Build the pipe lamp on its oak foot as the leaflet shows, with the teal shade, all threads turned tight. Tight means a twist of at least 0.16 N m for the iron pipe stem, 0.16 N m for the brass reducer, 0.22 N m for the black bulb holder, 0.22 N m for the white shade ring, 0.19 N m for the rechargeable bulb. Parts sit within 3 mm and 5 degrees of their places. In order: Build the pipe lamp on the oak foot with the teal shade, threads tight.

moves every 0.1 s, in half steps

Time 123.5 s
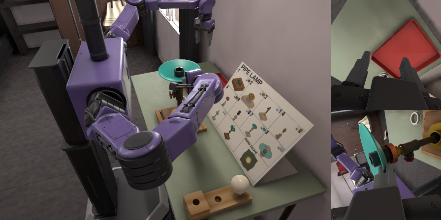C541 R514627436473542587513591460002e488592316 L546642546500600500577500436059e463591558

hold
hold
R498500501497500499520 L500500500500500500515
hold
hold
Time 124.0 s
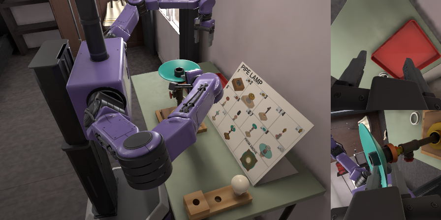C541 R514627436473543586514590460022e488592316 L546642546500600500577500436074e463591558

hold
R503498492 L493506488500488500500
R507492480 L480516469500470500500
R509486470 L464530441500446500500
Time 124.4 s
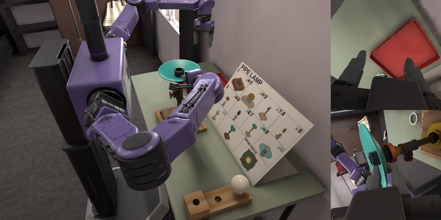C541 R515627434473543586514590459022e487593315 L544644543500600500582500443074e462591559

R510482463 L447542418500424500500
R517486449488500497500 L438552402500410500500
R529496425462500488500e472486490 L434560398500404500500
R540518400435500480500e475464502 L433566396498404501500
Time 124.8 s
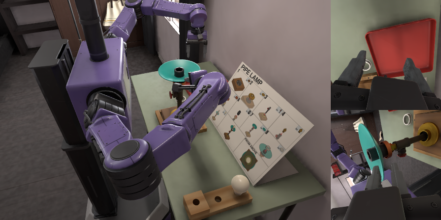C541 R518624424475551582516586451022e482593312 L533653526500600501600500494074e458596562

R553542379417500475500e485458511 L434570398497404499500
R561562369408500474500e498456520 L435574399497404499500
R564572366405500471500 L438578402498404501500
R560570376408502472500 L443584407498404501500
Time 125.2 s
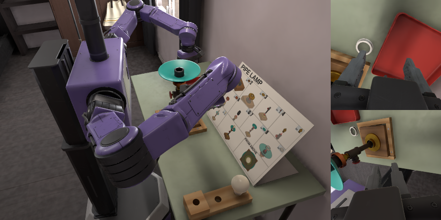C541 R528635401487590542527544414022e480586315 L521667507500600501583499555074e459600562

R549554396416502473500 L447592416498404501500
R533534429437500481500e511450541 L456592434497412499500
R515516465465500489500 L470584456497426499500
L485560476497450499500
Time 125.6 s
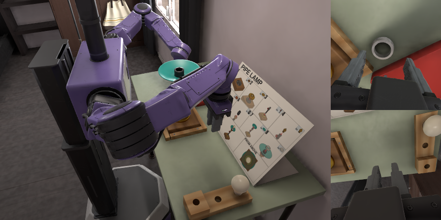C541 R535642386499600502530502405022e482577322 L513684494500600501539499592074e467605560

L493530490500474500500
R499500498 L498508496500492500500
hold
hold
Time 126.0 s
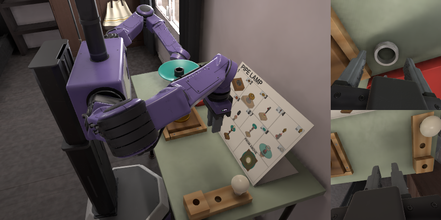C541 R535643385500600500530500404022e481576322 L512688493500600500529500596074e469606560

L504516500
L507532501
L505540502
L503536503
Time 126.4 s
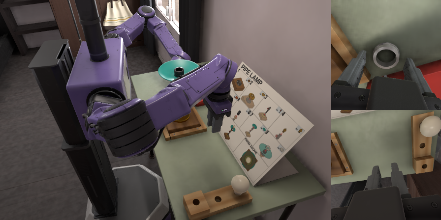C541 R535643385500600500530500404022e481576322 L513693493500600500529500596074e471608559

L500524500497500499500
hold
hold
hold
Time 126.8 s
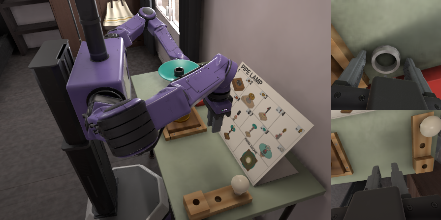C541 R535643386500600500530500404022e481576322 L513696493500600499529501596074e471609559

L500498500500500500460
L500500500500500500460
L500500500500500500460
L500500500500500500490
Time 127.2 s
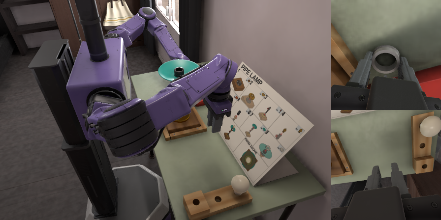C541 R535643385500600500530500404022e481576322 L513696493500600499529501596051e471609559

L500496500500500500490
L500488500500500500490
L502464499500494500500
L506430499500482500500
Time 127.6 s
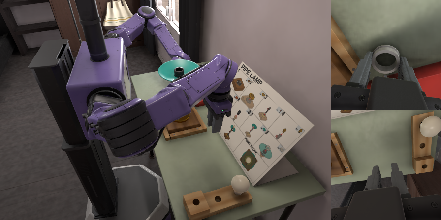C541 R535643386500600500530500404022e481576322 L513691493501600499526501596051e470608559

L515400496500464500500
L527380493501446502500
L539372485501434502500e513462484
L550372481501428502500
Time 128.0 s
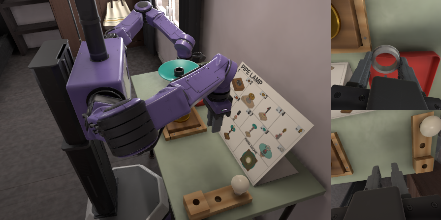C541 R535642386500600500530500404022e482576322 L519668491501600499491501600051e469601559

L559376475501424502500
L565378470500424500500
L569382462500424500500
L568384456500426500500
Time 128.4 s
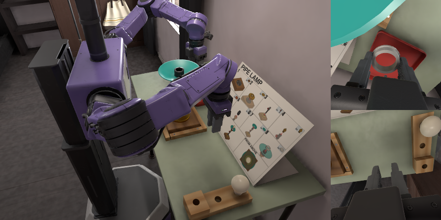C541 R535643386500600500530500404022e482576322 L531645485500600500443500582051e476592551

L561386445500426500500
L550388435500426500500
L525396422500424500500
L495406413500424500500
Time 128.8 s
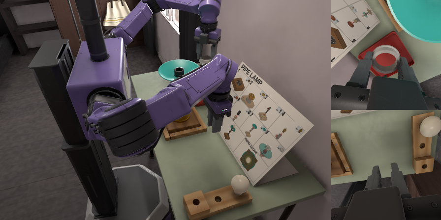C541 R535643385500600500530500404022e482576322 L539624472500600500411500545051e484582537

L459424409499426498500
L428444409500426500500
L404468413500426500500
L393488418498426501500
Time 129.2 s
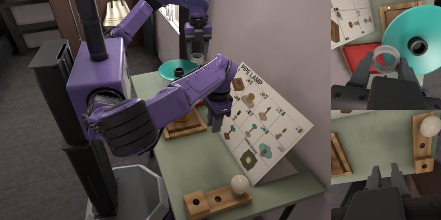C541 R535643385500600500530500404022e482576322 L525614454501600501400501497051e486575528

L404508428498436501500
L428522439499450503500
L458524457499468503500
L482514477
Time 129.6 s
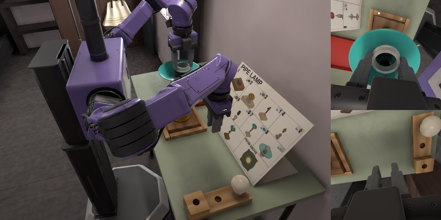C541 R535643385500600500530500404022e482576322 L512618444500600500406501467051e488575523

hold
hold
L499500503
hold
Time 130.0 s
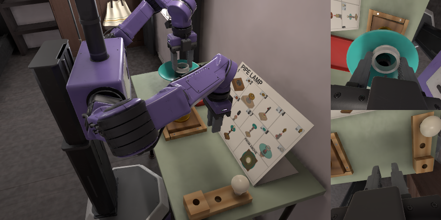C541 R535643386500600500530500404022e482576322 L512618444500600500406500467051e488575523

hold
L493504520
L487508540
L485514546
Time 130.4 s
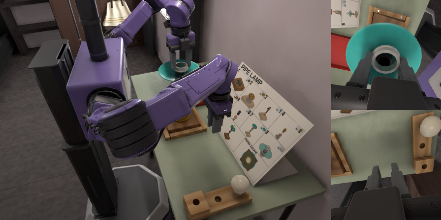C541 R535643385500600500530500404022e482576322 L511619448501600500406500467051e487576527

L488520538
L493524520
L497522508
L500520500
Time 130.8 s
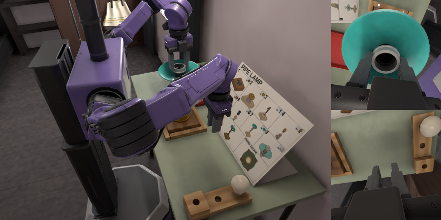C541 R535643385500600500530500404022e482576322 L509623452500600500406500467051e486578532

L500518500
L500518500
L500516500e508512503
L500510500e507510501
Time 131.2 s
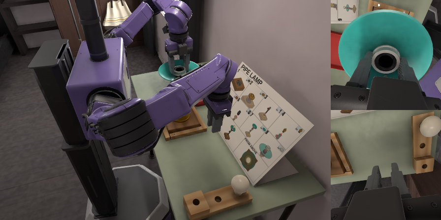C541 R535642385500600500530500404022e482576322 L509626452501600500406501467051e487580532

hold
hold
L500506500500546500500
L500506500500594500500
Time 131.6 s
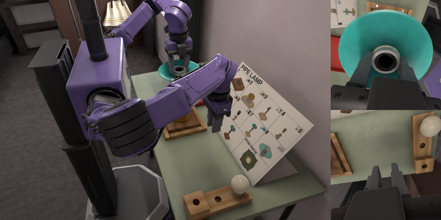C541 R535643385500600500530500404022e482576322 L509626452501600500401501483051e487580532

L500506500500624500500
L500506500500630500500
L500506500500630500500
L500506500500630500500
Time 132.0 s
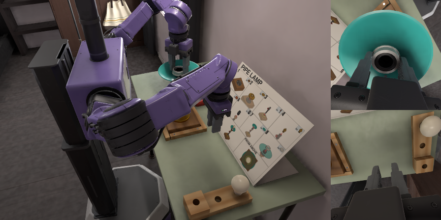C541 R535643385500600500530500404022e482576322 L509626452501600500422501563051e486580532

L500506500500630500500
L500506500500630500500
L500506500500628500500
L500504500500628500500
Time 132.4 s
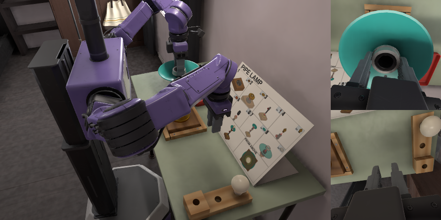C541 R535643385500600500530500404022e482576322 L510626452500600499496501600051e486579532

L500504500500630500500
L500504500500630500500
L500504500500630500500
L500504500500630500500
